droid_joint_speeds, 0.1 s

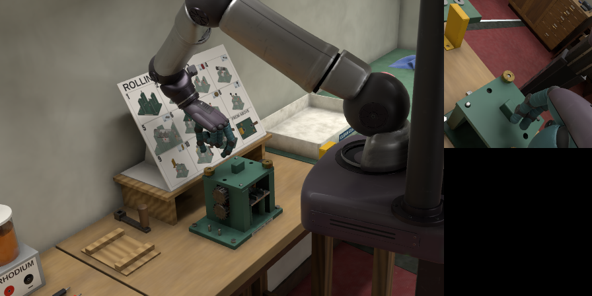R joints -11 58 -36 79 13 81 147, 500 -137 199, 6 -2 -100, -98 -18 -6, 41, tips 15 19 125, 24 75 125, 6 75 125, -10 40 66, -22 39 59. Torso joints 860. Camera -195 950 798, 48 -77 -42, -86 -50 -6

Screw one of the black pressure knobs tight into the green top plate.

[-0.56, -0.44, -0.35, 1.24, -0.46, -2.07, -0.21, 0.57, 0.000, 0.000, 0.000, 0.000, 0.000, 0.000, 0.000, 0.000, 0.000, 0.000, 0.000, 0.000, 0.000, 0.000, 0.000, -0.001]
